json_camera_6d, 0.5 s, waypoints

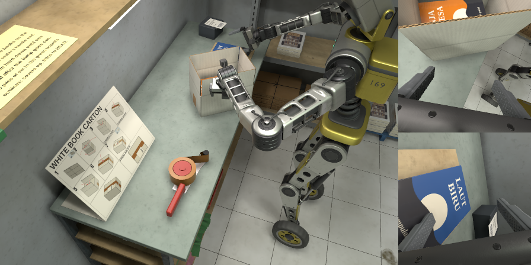R 201 -498 1770, -81 10 58, -47 -70 -54, 109. L 111 -156 1318, 6 20 98, 99 8 -7, 101. Base. Camera 1082, 0 -66 -75
{"right": {"position": [0.201, -0.498, 1.770], "rotation": [-0.352, 0.706, -0.614, -0.467, -0.701, -0.539], "gripper": 0.109}, "left": {"position": [0.111, -0.156, 1.318], "rotation": [0.094, -0.976, 0.197, 0.994, 0.081, -0.073], "gripper": 0.101}, "base": [0.000, 0.000, 0.000]}

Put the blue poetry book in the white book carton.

{"right": {"position": [0.256, -0.480, 1.759], "rotation": [-0.352, 0.706, -0.615, -0.470, -0.701, -0.535], "gripper": 0.110}, "left": {"position": [0.110, -0.156, 1.318], "rotation": [0.093, -0.976, 0.197, 0.994, 0.080, -0.073], "gripper": 0.101}, "base": [0.000, 0.000, 0.000]}
